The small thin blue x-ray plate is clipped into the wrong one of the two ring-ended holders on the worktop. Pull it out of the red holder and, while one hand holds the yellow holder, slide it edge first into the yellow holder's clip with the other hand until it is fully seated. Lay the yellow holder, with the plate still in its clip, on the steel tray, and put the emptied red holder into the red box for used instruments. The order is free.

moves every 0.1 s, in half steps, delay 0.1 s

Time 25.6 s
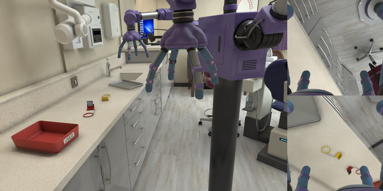C519 R479547627500600500480500402195t500390679i609500679m500609679r391500679 L530544403500600500479500598195t500610679i610500679m500390679r390500679

hold
Li503500499r497500499
Li513500495r487500495
Li523500489r477500489
Li529500483r471500483
Li523500484r477500484
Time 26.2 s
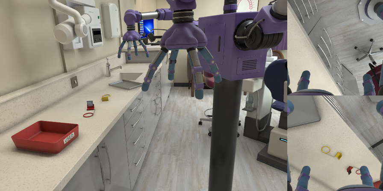C519 R479547627500600500480500402195t500390679i609500679m500609679r391500679 L530544403500600500479500598195t500610679i627500672m500390679r373500672

hold
Li507500494r493500494
hold
Rt500501500i499500500m500499500r501500500 Lt500499500m500501500
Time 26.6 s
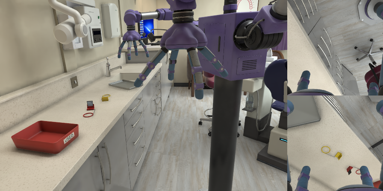C519 R479547627500600500480500402195t500390679i609500679m500609679r391500679 L530544403500600500479500598195t500610679i645500658m500390679r355500658

R494504496496498501500t500512500i488500500m500488500r512500500 L496502501503498501500t500488500m500512500
R486508490491496503500 L491502505507492502500m500512500
R470518478481492506500t500510499i489500499m500489499r511500499 L482506508518484504500t500489500m500511500
R452530463470486512500t500506499i490500499m500490499r510500499 L471508514528474508500t500494500m500511500
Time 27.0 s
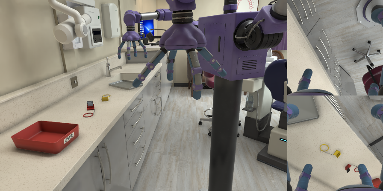C519 R477549626499600495483495402177t500402679i598500679m500598679r402500679 L529544404499600504475496597177t500598679i646500657m500402679r354500657

R435538450460486518500t500505500i489500500m500489500r511500500 L461512517537466509500t500495500m500511500
R424544443451486525500t500506500i488500500m500488500r512500500 L454512521546462510500t500495500m500511500
R419548441449488530500t500507500i487500500m500487500r513500500 L453512522549460509500t500494500m500511500
R422546437449492532500t500508500i488500500m500488500r512500500 L453512518549458507500t500493500m500511500
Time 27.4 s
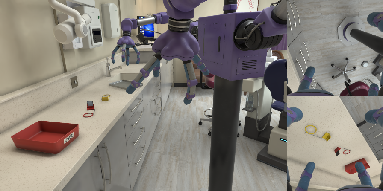C519 R463557614488593465496464407157t500409679i585500679m500585679r415500679 L520546409488595531453468582158t500591679i646500657m500414679r354500657

R429542446452498533500t500508500i488500500m500488500r512500500 L457512516546462506500t500492500m500511500
R439538457458504533500t500509500i488500500m500488500r512500500 L461510515544466504500t500492500m500511500
R449534462462508532500t500509500i488500500m500488500r512500500 L466508513541468503500t500492500m500512500
R458530468467510528500t500510500i488500500m500488500r512500500 L470506512535474503500t500492500m500512500
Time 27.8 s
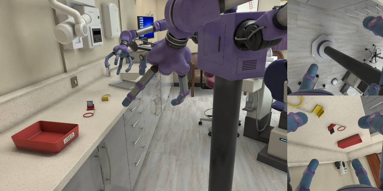C519 R449565602470573438508437422131t500420679i570500679m500570679r430500679 L511548413475580555435444552135t500582679i646500657m500427679r354500657

R468524475474510523500t500510500i488500500m500488500r512500500 L475504508528480503500t500492500m500512500
R475520481479512520500t500512500i488500500m500488500r512500500 L479504507526482502500t500492500m500512500
R479518480479512520500t500512500i488500500m500488500r512500500 L481506506525482500500t500491500m500512500
R482518483481512519500t500512500i488500500m500488500r512500500 L481506506523482501500t500489500m500512500
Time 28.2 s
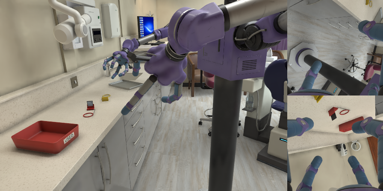C519 R442569597455555429514426434104t500433679i556500679m500556679r444500679 L506548416465566566429435528110t500572679i646500657m500441679r354500657

R483516487484512516500t500512500i488500500m500488500r512500500 L483504506522484501500t500488500m500513500
R485514488488514515500t500512500i488500500m500488500r512500500 L485502505522486501500t500488500m500513500
R487514487487514513500t500512500i488500500m500488500r512500500 L484502503521486499500t500487500m500513500
R492514488487514513500t500512500i489500500m500489500r511500500 L485504505521486499500t500487500m500513500
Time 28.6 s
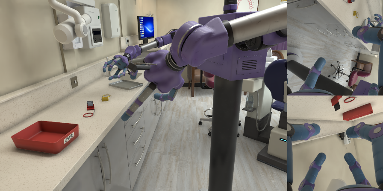C519 R439572594444541428517421441074t500448679i542500679m500542679r458500679 L502549417457555571427432509081t500557679i646500657m500456679r354500657

R492512490488516515500t500512500i495500500m500495500r505500500 L483504506522484501500t500487500m500513500
R492514490486522515500t500512500i496500500m500496500r504500500 L480506504527480499500t500487499m500513499
R494518489486528515500t500501500i496500499m500496499r504500499 L477504506535478499500t500487499m500507499
R495520491485530513500t500508496i483500493m500483493r517500493 L475506508537476498500t500487500m500506500
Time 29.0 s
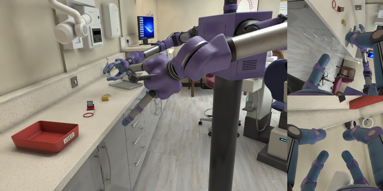C519 R436574592431528433518417447052t500463679i534500679m500535679r466500679 L498549418448542574427433487049t500540679i646500657m500471679r354500657

R496516489487532511500t500502500i499500500m500499500r501500500 L475506506537476498500t500488500m500504500
R498512488488534508500t500510497i490500496m500490496r510500496 L474504504540474499500m500501500
R496512487491534505500t500514495i485500492m500485492r515500492 L474504504542474499500t500491496i497500502m500516493r503500502
R494516483494532500500t500499501i503500501m500503501r497500501 L474504504543474496500t500498499i499500500m500503498r501500500
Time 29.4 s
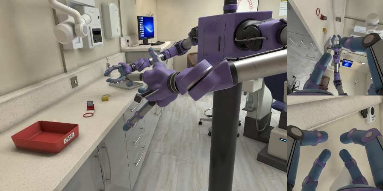C519 R435577590415517450512414451036t500469677i525500676m500525676r475500676 L492549419435521573431443455031t500527679i646500657m500475679r354500657

R492520477494532496500t500495504i512500505m500512505r488500505 L474504504545472496500t500492496i496500503m500514493r504500503
R489518472497528492500 L476504504547472495500t500501502i502500498m500493503r498500498
R484516472499524490500i508500503m500508503r492500503 L478506503547472495500t500499500i501500500m500501500r499500500
R480518466501520485500 L475504502547472495500t500495497i496500503m500507496r504500503
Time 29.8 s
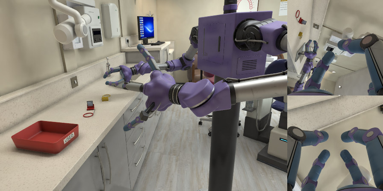C519 R433581586407519468499412452045t500467679i531500678m500532678r468500678 L487549420422501563441465427019t500522677i644500659m500483675r356500659

R476518460502516480500 L475502502548472492500t500501502i501500499m500495503r499500499
R470520453505512477500 L477500501550472492500
R461524447508508474500 L477500501553472489500
R457524441511504471500 L477500501555472488500
